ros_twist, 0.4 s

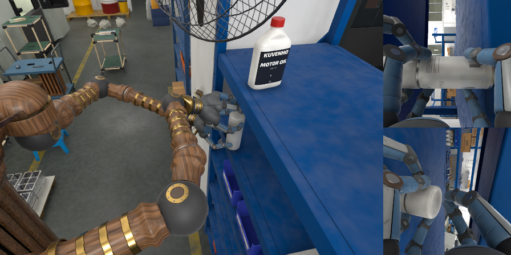R 802 321 195, 94 13 -31, 31 -69 66, 41, tips 0 -55 178, 9 -3 179, -4 6 177, -55 4 178. L 788 324 79, 81 -59 1, -41 -57 -71, 91, tips 0 56 177, 54 1 178, -2 -54 178, -54 -1 178. Camera 506 -382 746, 11 75 -65, 99 -15 -1

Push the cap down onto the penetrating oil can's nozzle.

right_twist: {linear: {x: -0.026, y: -0.004, z: 0.005}, angular: {x: 0.00, y: 0.00, z: 0.00}}
right_gripper: {position: 0.040}
right_thumb: {thumb_x: 0.000, thumb_y: -0.010, thumb_z: 0.004}
right_index: {index_x: 0.018, index_y: -0.005, index_z: 0.010}
right_middle: {middle_x: -0.010, middle_y: 0.010, middle_z: 0.004}
right_ring: {ring_x: -0.015, ring_y: 0.002, ring_z: 0.004}
left_twist: {linear: {x: 0.001, y: 0.000, z: -0.001}, angular: {x: 0.00, y: 0.00, z: 0.00}}
left_gripper: {position: 0.076}
left_thumb: {thumb_x: 0.000, thumb_y: 0.000, thumb_z: 0.000}
left_index: {index_x: 0.000, index_y: 0.000, index_z: 0.000}
left_middle: {middle_x: 0.000, middle_y: 0.000, middle_z: 0.000}
left_ring: {ring_x: 0.000, ring_y: 0.000, ring_z: 0.000}
